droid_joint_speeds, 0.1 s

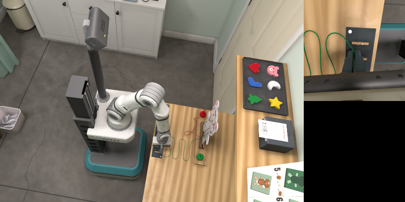R joints 21 25 145 -40 9 103, 348 -134 31, 1 -11 -99, -100 -9 0, 4. Torso joints 474. Base. Camera 239 -630 1615, 1 47 -89, 99 11 7

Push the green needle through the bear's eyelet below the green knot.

[-0.01, -0.34, -0.02, 0.80, 0.32, -0.81, 1.00, 0.000, 0.000, 0.000, 0.00]
